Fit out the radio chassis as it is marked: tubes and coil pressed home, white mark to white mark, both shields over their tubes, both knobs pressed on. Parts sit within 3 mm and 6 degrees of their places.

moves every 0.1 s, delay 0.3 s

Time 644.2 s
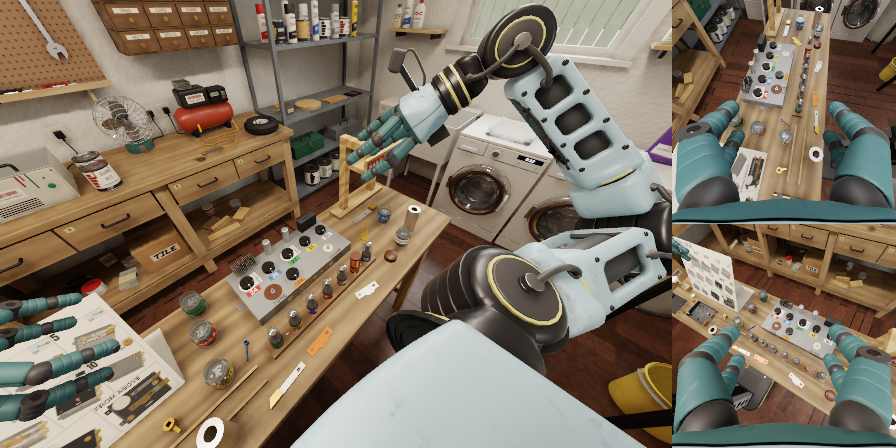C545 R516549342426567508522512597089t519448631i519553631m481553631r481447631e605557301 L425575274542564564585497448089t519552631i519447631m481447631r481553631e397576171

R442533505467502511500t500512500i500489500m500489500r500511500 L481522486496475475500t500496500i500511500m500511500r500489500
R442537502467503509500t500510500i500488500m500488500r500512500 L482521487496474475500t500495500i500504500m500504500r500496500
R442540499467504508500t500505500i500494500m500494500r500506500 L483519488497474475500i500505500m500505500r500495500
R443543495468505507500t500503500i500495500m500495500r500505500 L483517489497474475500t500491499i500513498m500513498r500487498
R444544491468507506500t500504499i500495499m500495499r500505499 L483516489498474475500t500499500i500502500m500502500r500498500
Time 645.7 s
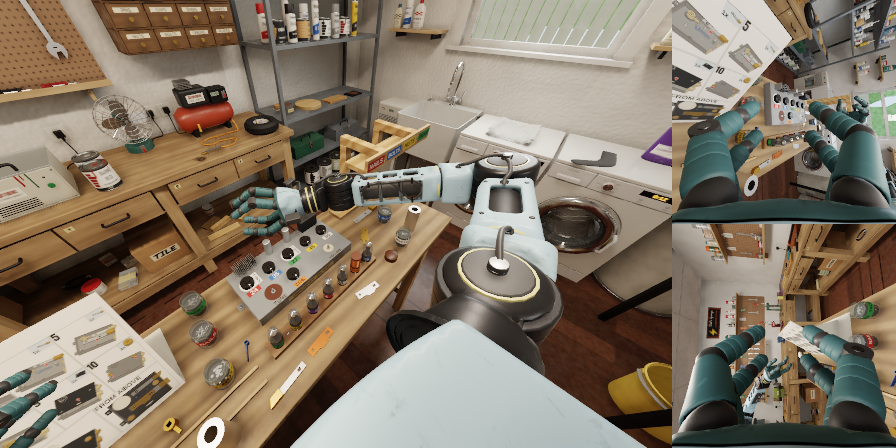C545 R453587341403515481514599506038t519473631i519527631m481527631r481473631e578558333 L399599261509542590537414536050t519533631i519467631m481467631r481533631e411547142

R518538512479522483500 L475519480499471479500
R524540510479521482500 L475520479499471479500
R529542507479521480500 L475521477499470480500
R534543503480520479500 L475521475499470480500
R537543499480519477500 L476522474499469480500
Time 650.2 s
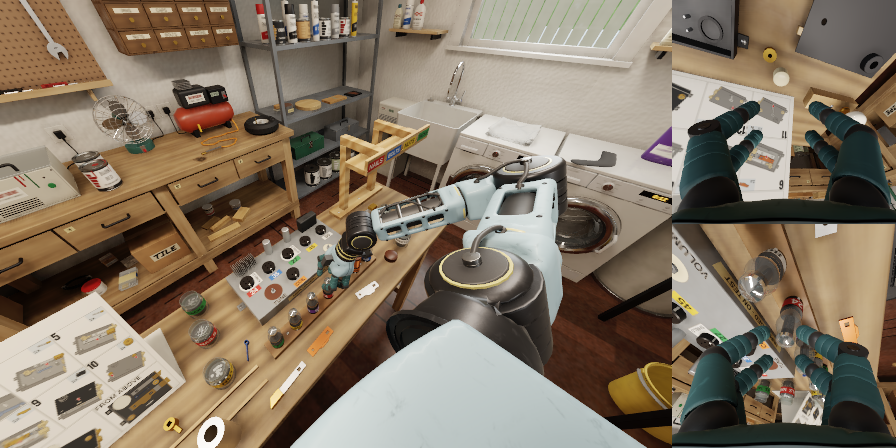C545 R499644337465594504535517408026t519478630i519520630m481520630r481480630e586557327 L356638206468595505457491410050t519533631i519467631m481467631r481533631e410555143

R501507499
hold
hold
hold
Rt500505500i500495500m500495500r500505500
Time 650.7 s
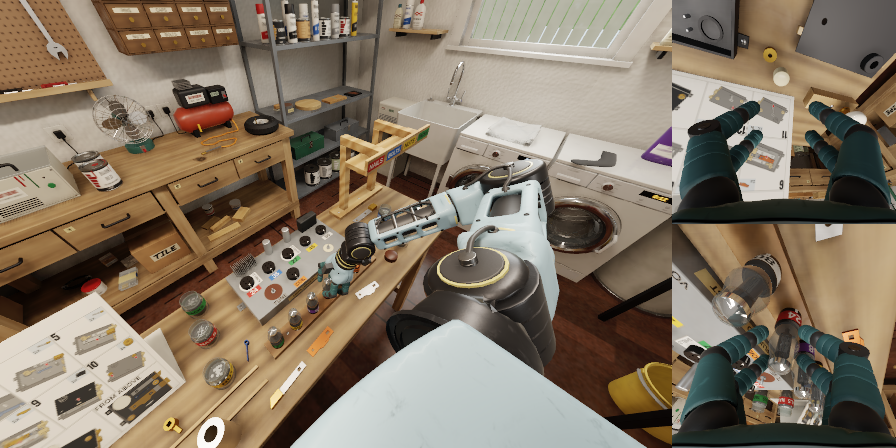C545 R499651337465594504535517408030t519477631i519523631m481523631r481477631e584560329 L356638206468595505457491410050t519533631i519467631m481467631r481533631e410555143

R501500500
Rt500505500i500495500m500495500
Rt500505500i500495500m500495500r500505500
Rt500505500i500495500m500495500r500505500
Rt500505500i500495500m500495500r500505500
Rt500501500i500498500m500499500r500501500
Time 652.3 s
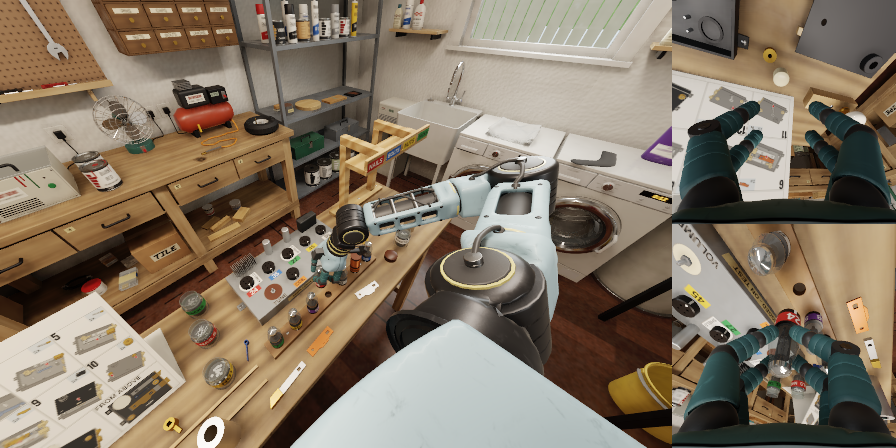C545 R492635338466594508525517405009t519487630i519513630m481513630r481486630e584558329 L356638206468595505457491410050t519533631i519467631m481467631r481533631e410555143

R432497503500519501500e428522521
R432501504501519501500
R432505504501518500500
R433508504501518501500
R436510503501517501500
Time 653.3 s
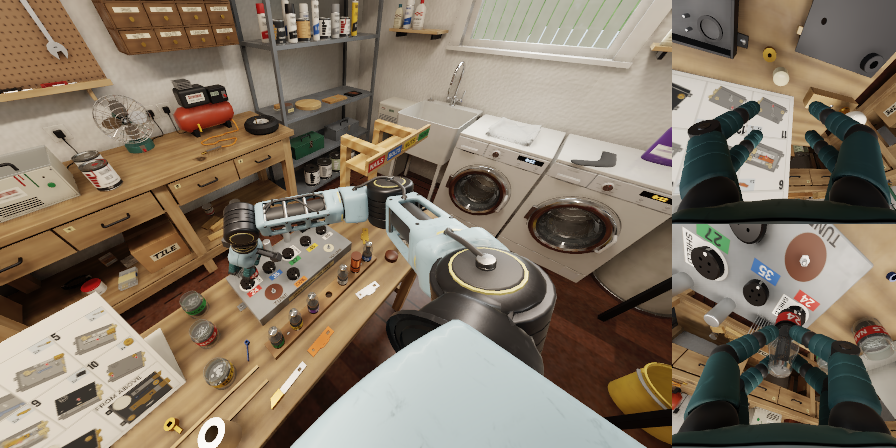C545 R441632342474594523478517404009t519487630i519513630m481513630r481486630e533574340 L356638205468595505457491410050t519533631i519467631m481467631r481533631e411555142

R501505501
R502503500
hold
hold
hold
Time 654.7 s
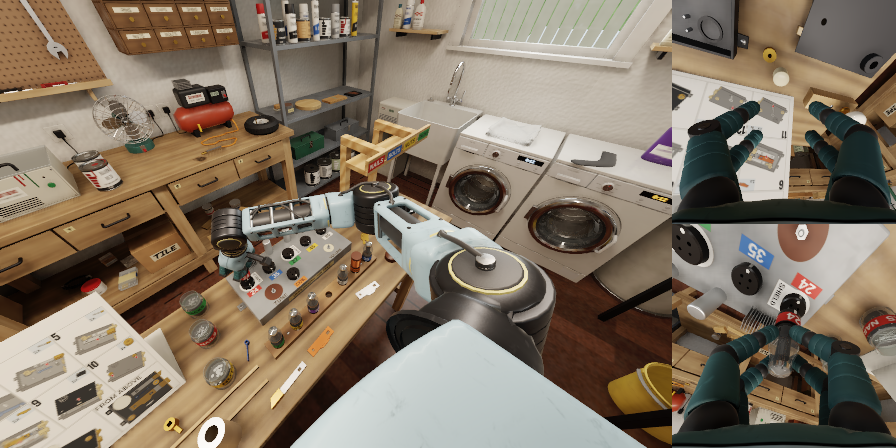C545 R436635343474594524476518405009t519487630i519513630m481513630r481486630e526576338 L357638205468595505457491410050t519533631i519467631m481467631r481533631e411555142

R502501500496498501500
R501503500
R501504500
R501506500
R502507500
R502508500
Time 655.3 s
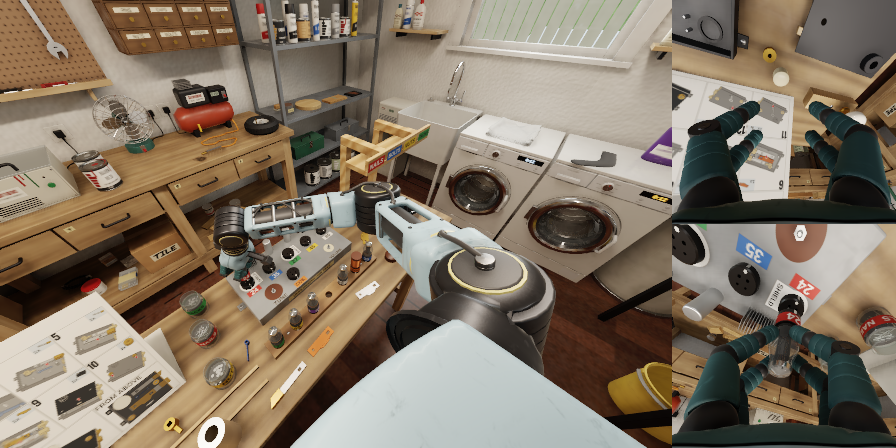C545 R436636342473594520477514404009t519487630i519513630m481513630r481486630e527576338 L357638205468595505457491410050t519533631i519467631m481467631r481533631e411555142

R502507500
hold
hold
hold
hold
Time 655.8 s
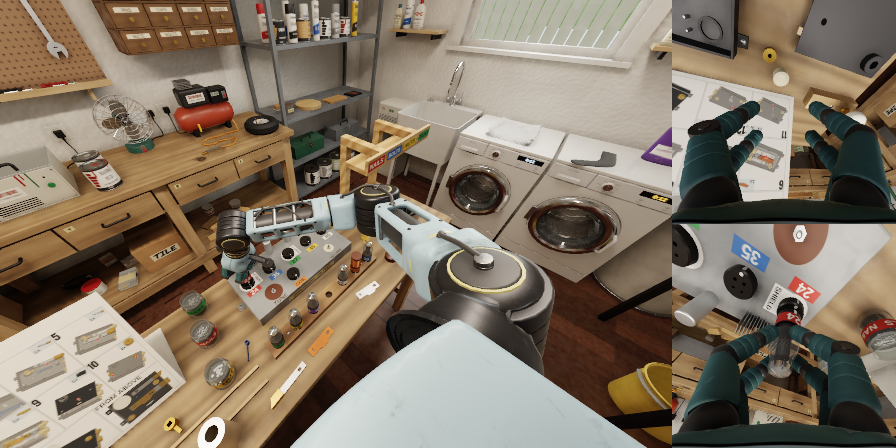C545 R436639342473594520478514404009t519487630i519513630m481513630r481486630e527578338 L357638205468595505457491410050t519533631i519467631m481467631r481533631e411555142

R501504500
R502509500
R502515499
R502517499
R502517500
R502514500
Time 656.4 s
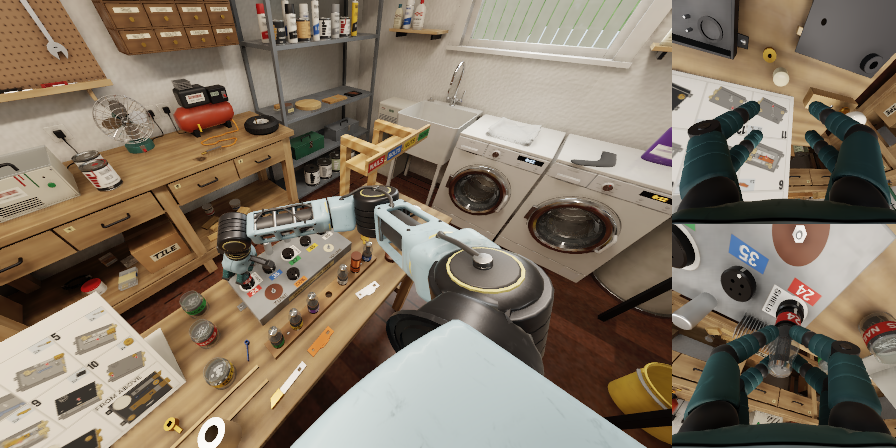C545 R436640343473594520478514404009t519487630i519513630m481513630r481486630e527578338 L357638205468595505457491410050t519533631i519467631m481467631r481533631e411555142

R502505501
R502497501
R502496501
R502496501
hold
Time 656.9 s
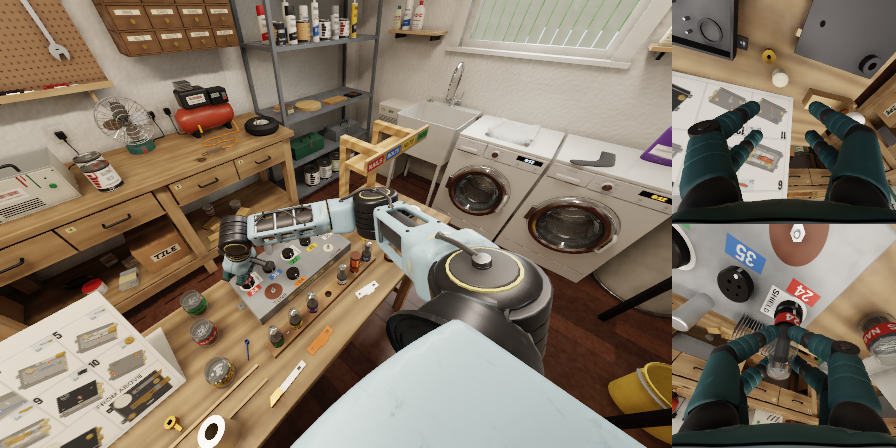C545 R435641343472594521477514404008t519488629i519512629m481512630r481485630e526579338 L356638206468595505457491410050t519533631i519467631m481467631r481533631e410556144

hold
R502497500
hold
R502498500t500504499i500493497m500493497r500507498
R502499500t500500499i500499500m500499500r500499500
R502492500500499500500t500498500i500502500m500502500r500498500
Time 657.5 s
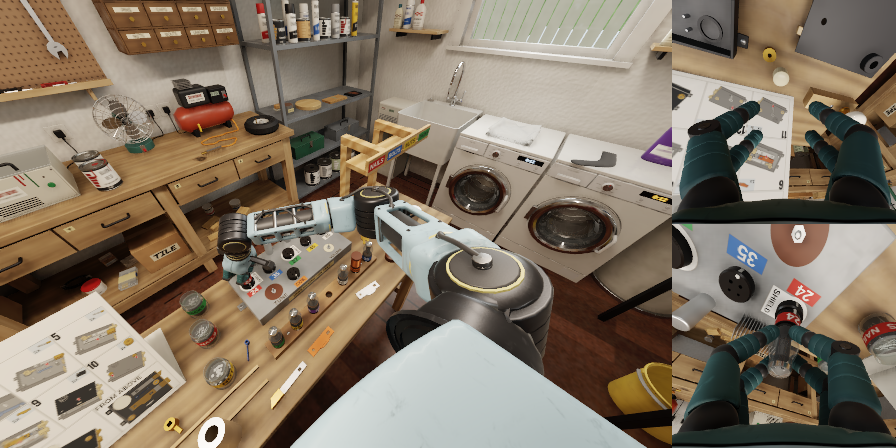C545 R436641342473594520478514404008t520488630i519513630m481513630r481486630e527579337 L357638205468595505457491410050t519533631i519467631m481467631r481533631e411555142

R502481500t500496500i500504500m500504500r500496500
R504465500500495500500t499489501i500511500m500511500r500490500e505483507
R508452498499490500500t499486501i500513500m500512500r500489500
R517450494499485500500t499490500i500510500r500492500
R529455488498482500500t499495500m500505500
R540470480498481500500i500501500
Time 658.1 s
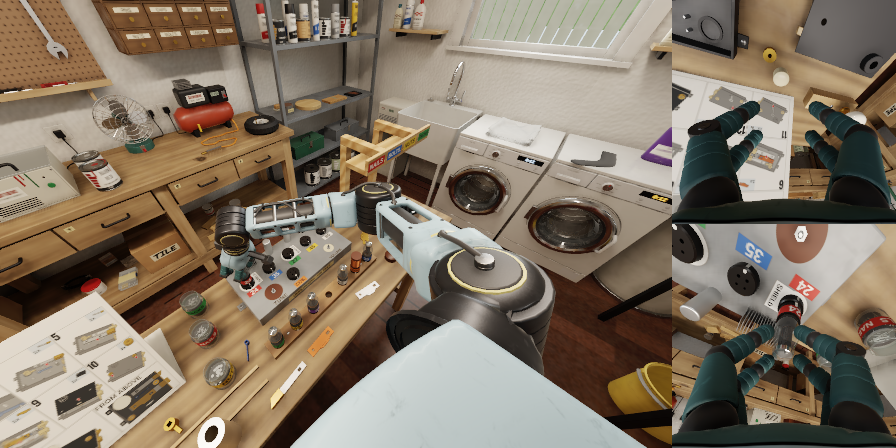C545 R436634342472594519480514403024t519480630i519520630m481520631r481479631e527577338 L357638205468595505457491410050t519533631i519467631m481467631r481533631e411555142

R547487471498480500500t500500501
R548504463498479499500i500500501
R544515457498478499500
R539522452498478499500
R533525448498478499500
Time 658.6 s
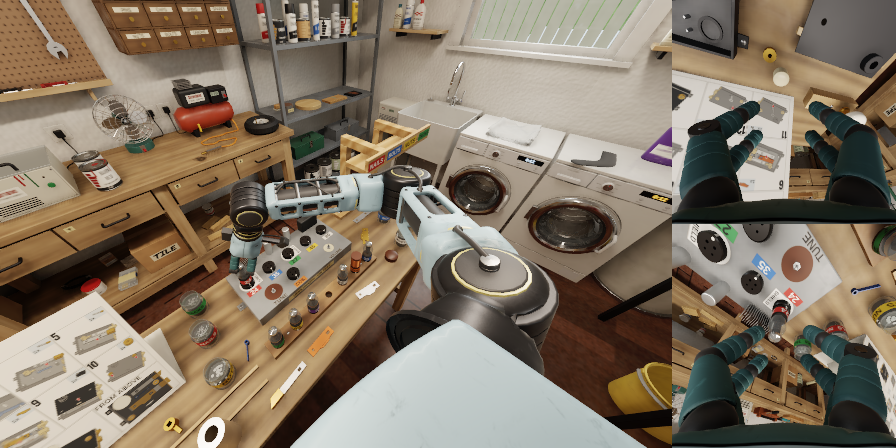C545 R448620335468594510504513401038t518473631i519527630m481527631r481473631e540570342 L356638205468595505457491410050t519533631i519467631m481467631r481533631e411555142

R527527445497479499500
R522527444497479499500
R518526450498482499500
R513523460498487500500e497510497
R509517473499493500500e498506499
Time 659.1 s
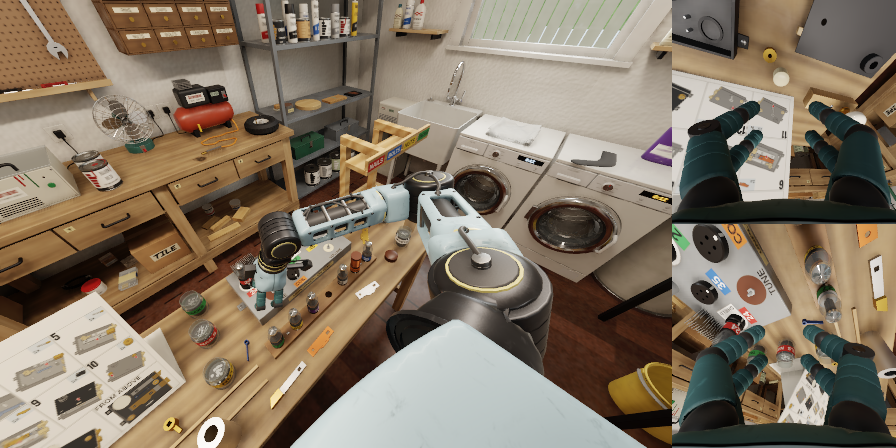C545 R462629316467595499534510406039t519473631i519528631m481527631r481473631e552572341 L356638206468595505457491410050t519533631i519467631m481467631r481533631e410555142

R506510484
hold
hold
hold
R501500500
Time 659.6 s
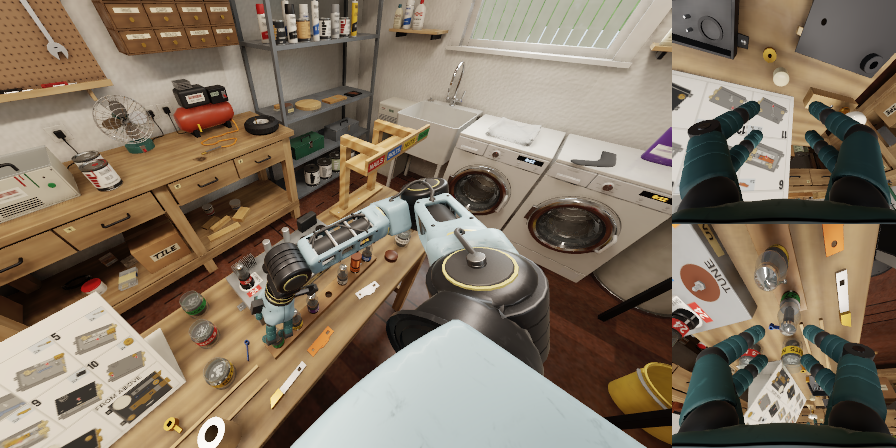C545 R466637303468595493546509412038t519473631i519528631m481527631r481473631e552575340 L356638206468595505457491410050t519533631i519467631m481467631r481533631e410555143

hold
hold
hold
R500500500
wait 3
R502509500t500504500i500496500m500496501r500503501
R502519500t500504499i500494499m500495500r500504500
R502529500t500503500i500496500m500497500r500503500
R502533500t500504499i500494499m500495499r500506499
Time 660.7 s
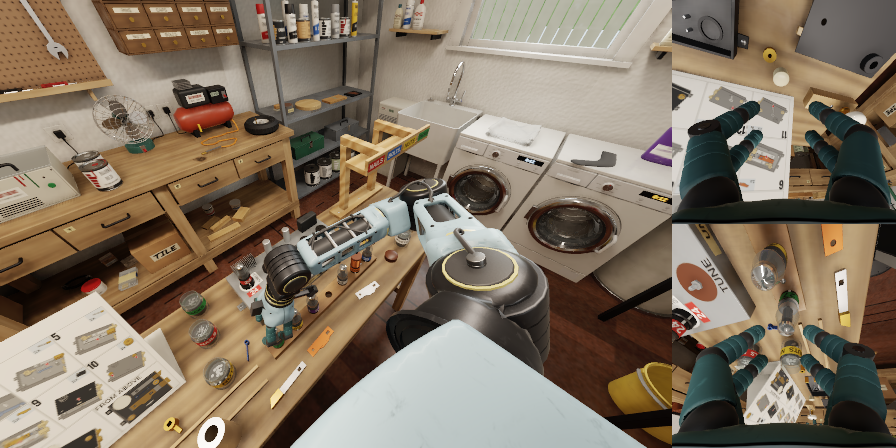C545 R466637302468595493547509412038t519473631i519528631m481527631r481473631e551576340 L356638206468595505457491410050t519533631i519467631m481467631r481533631e410555143

R502529500t500500501i500500501m500500501r500501500
R502523500t500499500i500501500m500501500
R502514500
Rm500501500
hold
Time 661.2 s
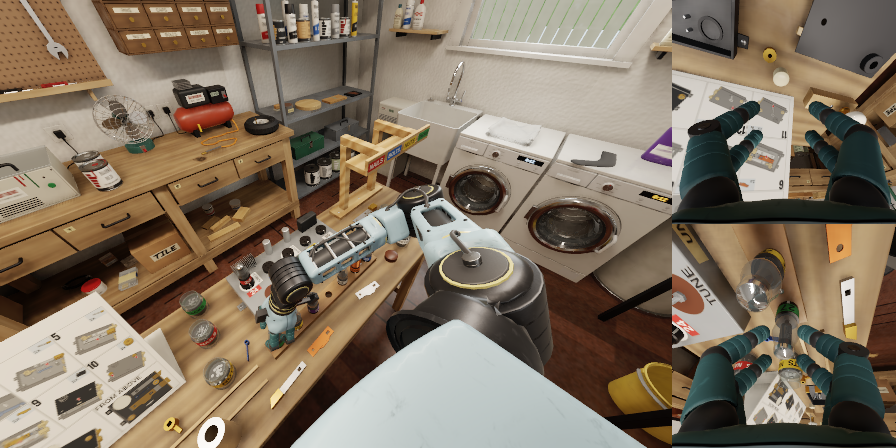C545 R466647302469595492547508412027t519478631i519522631m481522631r481478631e551579338 L356638206468595505457491410050t519533631i519467631m481467631r481533631e410555143

R501500500
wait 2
R501500500t500505500i500495500m500495500r500504500
hold
Rt500505500i500495500m500495500r500504500
Rt500505500i500495500m500495500r500504500
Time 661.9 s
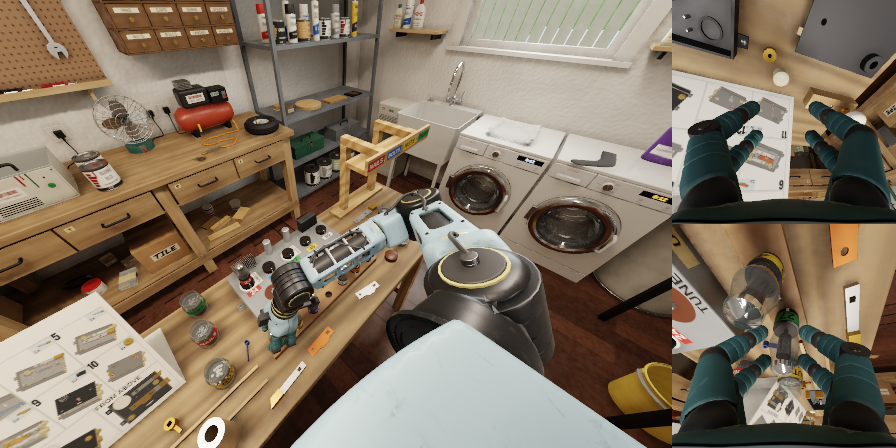C545 R466651302468595493547509412031t519476631i519523631m481524631r481477631e551581338 L356638206468595505457491410050t519533631i519467631m481467631r481533631e410555143

Rt500505500i500495500m500495500r500504500
Rt500505500i500495500m500495500r500504500
Rt500505500i500495500m500495500r500504500
R501498500t500501499i500498499m500498499r500501499
R501488500t500504498i500492497m500492497r500507497
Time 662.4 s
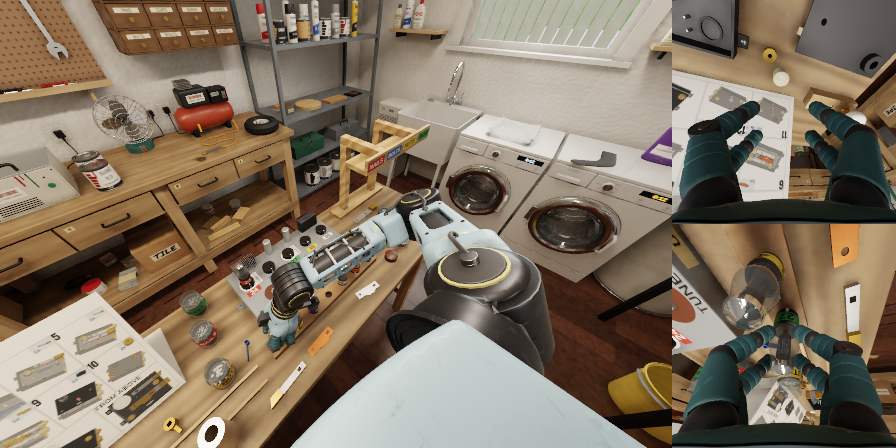C545 R466651302468595493547509412015t519484631i519516631m481516631r481483631e551581338 L356638206468595505457491410050t519533631i519467631m481467631r481533631e410555143

R501475501500501500500t500508496i500486494m500486494r500513495
R501462507500507500500t500510496i500484493m500484493r500516494
R501455514500513500500
R500456523500519500500
R500462531500522500500
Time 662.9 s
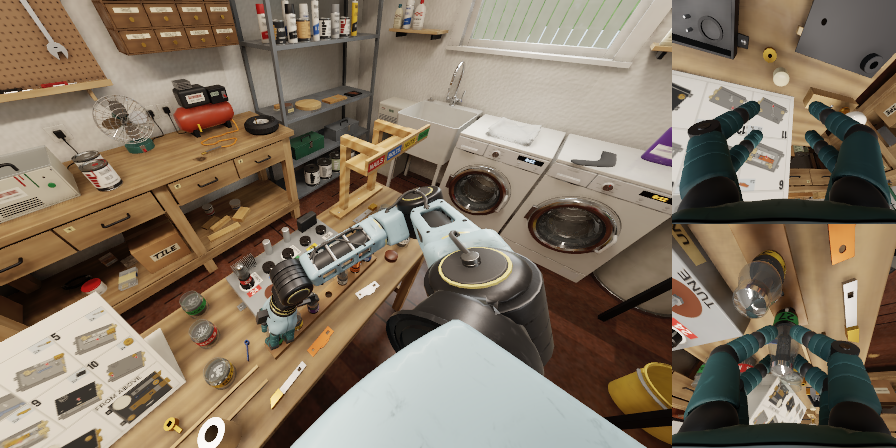C545 R466647303468595493546509412010t519487630i519513631m481514631r481485630e551580338 L356638206468595505457491410050t519533631i519467631m481467631r481533631e410555142

R500470537500523500500
R500476542500524500500
R499481545500524500500
R499485547500524500500
R499488547500524500500
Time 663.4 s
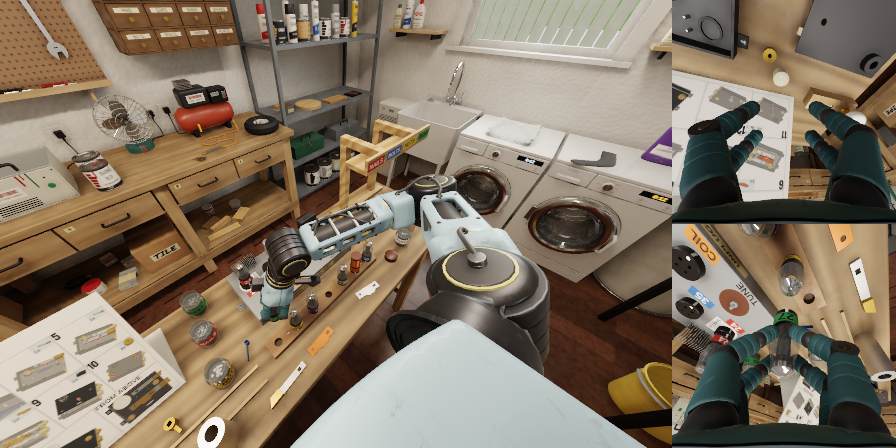C545 R465631314468595501521509403009t519488630i519513630m481514631r481486630e554573340 L356638206468595505457491410050t519533631i519467631m481467631r481533631e410555143

R499492548500524500500
R499494548501524500500
R499497548501524500500
R499499548501524501500
R499501549501524501500e492498502
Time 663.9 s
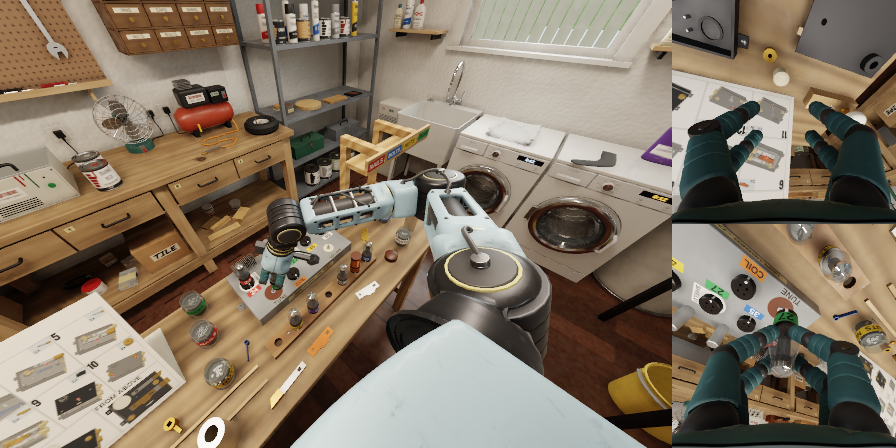C545 R465626333470595511488508401008t519488630i519513630m481514631r481486630e556570340 L356638206468595505457491410050t519533631i519467631m481467631r481533631e410555142

R499504549501524500500
R499506548500524500500
R499509547500524500500
R499511546501523500500
R499514540501518500500
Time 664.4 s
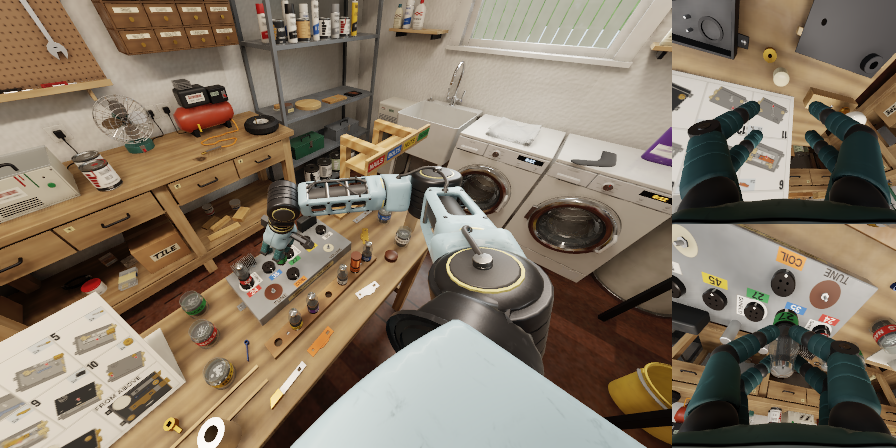C545 R464626353476595521456508411008t519488630i519513630m481514631r481486630e554569341 L356638205468595505457491410050t519533631i519467631m481467631r481533631e410555142

R500516533501512500500
R500515521
R501512510
R501508503
R502505500
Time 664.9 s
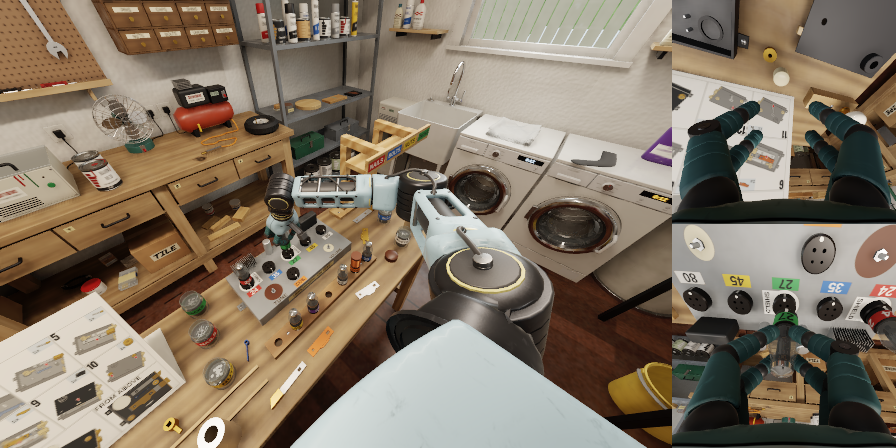C545 R463632370482595526434508425008t519488630i519513630m481514631r481486630e549571341 L356638205468595505457491410050t519533631i519467631m481467631r481533631e411555142

R501503500
hold
hold
hold
hold
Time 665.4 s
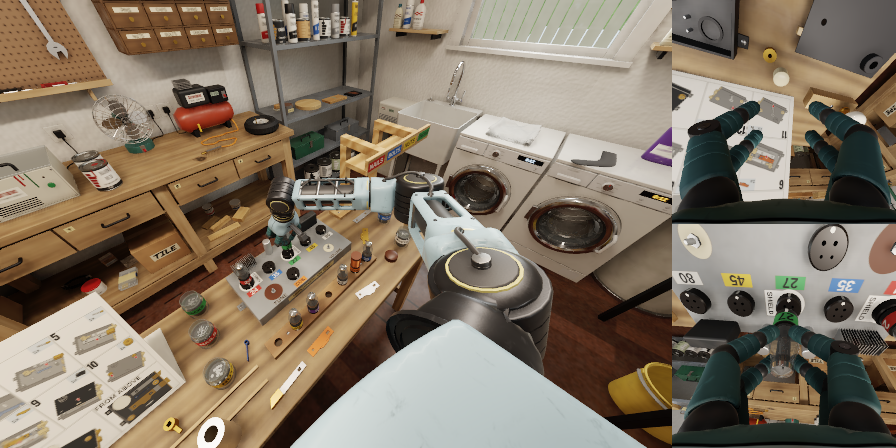C545 R463635371482595527433509426008t519488630i519513630m481514631r481486630e547573341 L356638205468595505457491410050t519533631i519467631m481467631r481533631e410555142

hold
hold
R502499499
hold
hold
R501499499
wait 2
R501500499500500501500
R501501499499500502500
R501502499
R501504500
R501506500
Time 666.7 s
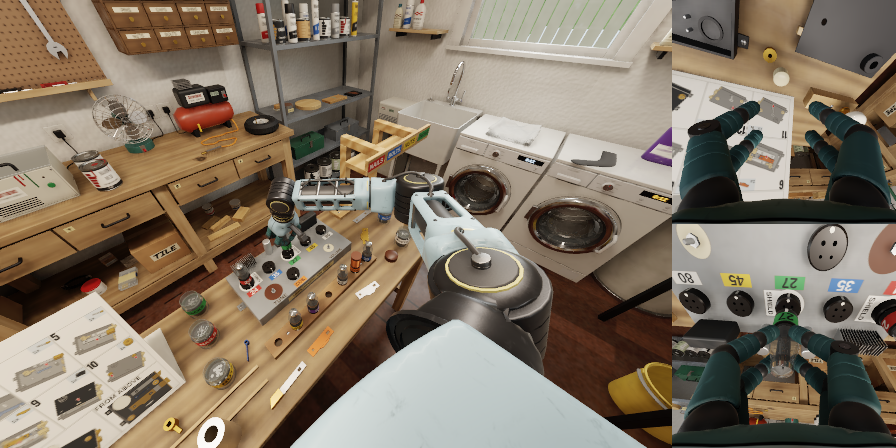C545 R463635371482595527433508426008t519488630i519513630m481514631r481486630e547573341 L356638205468595505457491410050t519533631i519467631m481467631r481533631e411555142

R501507500
R501507499
R501507499
hold
hold
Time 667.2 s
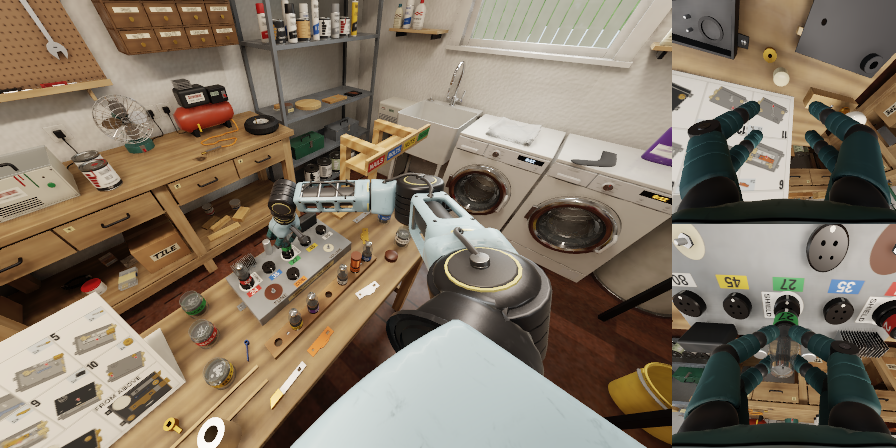C545 R463637371481595526433507426008t519488630i519513630m481514631r481486630e548573341 L356638205468595505457491410050t519533631i519467631m481467631r481533631e410555142

hold
hold
R501504499
R501510499
R501516499
R501518500
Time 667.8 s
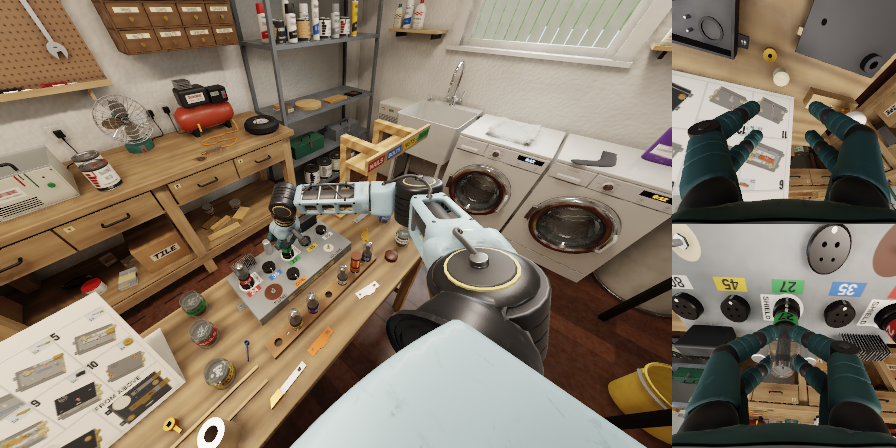C545 R463639371481595526433507426008t519488630i519513630m481514631r481486630e547574340 L356638205468595505457491410050t519533631i519467631m481467631r481533631e410555142

R502517500
R502514500
R502505500
R502497500
R502496500
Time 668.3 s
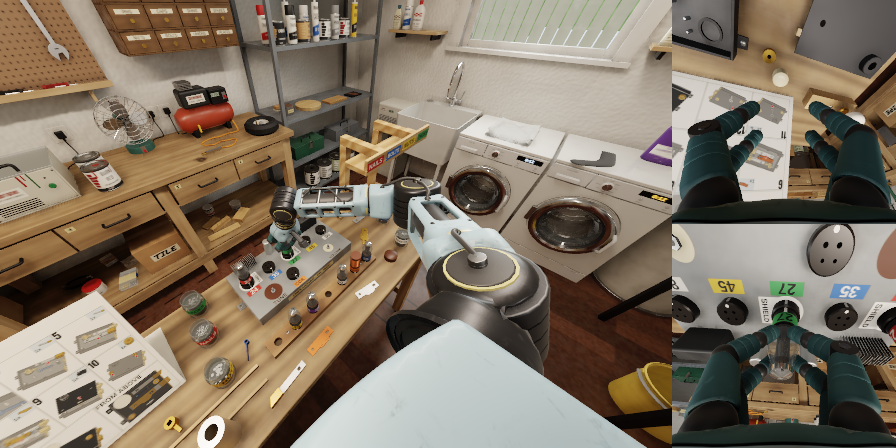C544 R462641372480594527433507426006t519489629i519511629m481513630r481485630e546576341 L356638206468595505457491410050t519533631i519467631m481467631r481533631e410555144

hold
hold
hold
hold
hold
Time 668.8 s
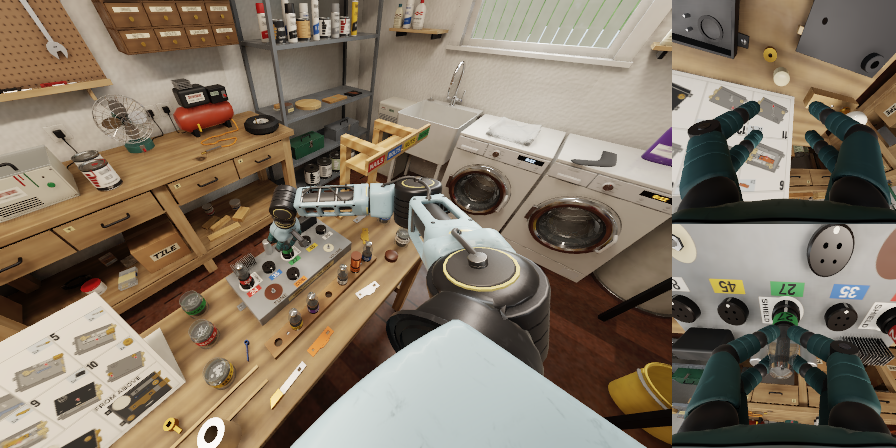C545 R463640371481595526433507426006t520489629i519511629m481513630r481485630e547575340 L356638205468595505457491410050t519533631i519467631m481467631r481533631e410555142

R501498499t499505498i500490496m500488495r500513495
R501497499t499497500i500500499m500499498r500503498
R501485499t499487501i500512501m500510500r500492500
R503470499t499484502i500516502m500514501r500488501
R509454496t499486501i500516501m500514501r500487501e510481504
R517449492500499500500t500494501i500509501m500508501r500493501
R532459485i500503500r500497500
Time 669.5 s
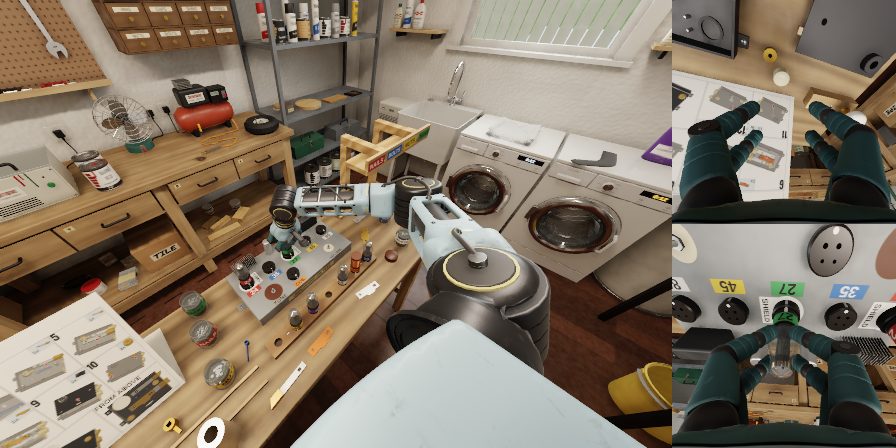C545 R463640371481595526433507426014t519484630i519515630m481515630r481483630e548575340 L357638205468595505457491410050t519533631i519467631m481467631r481533631e411555142

R546475479500498499500t500501500
R557494474
R562509471500498499500
R564520470
R563525470500499499500
